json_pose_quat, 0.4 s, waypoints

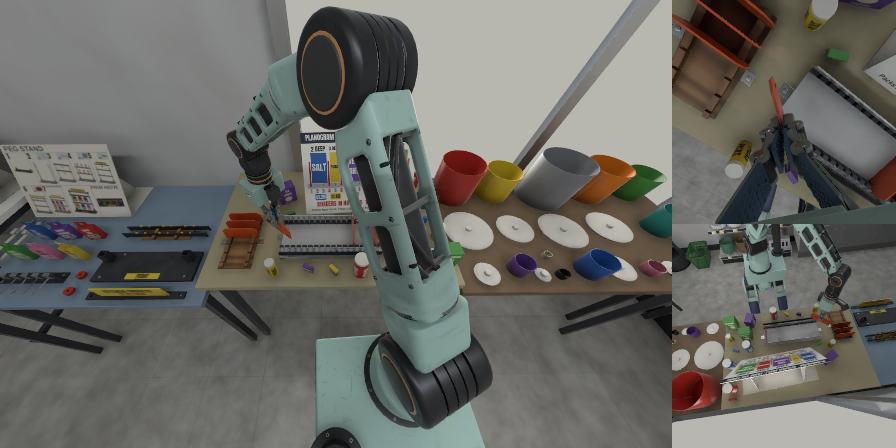R 463 293 921, 1 0 -100, 74 -67 1, 2. Base. Camera -4 130 1476, 62 -4 -78, -7 -100 0
{"arm": {"position": [0.463, 0.293, 0.921], "rotation": [0.003, 0.914, 0.406, 0.003], "gripper": 0.002}, "base": [0.000, 0.000, 0.000]}

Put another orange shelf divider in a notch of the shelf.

{"arm": {"position": [0.467, 0.181, 0.916], "rotation": [0.005, 0.987, 0.162, -0.001], "gripper": 0.000}}
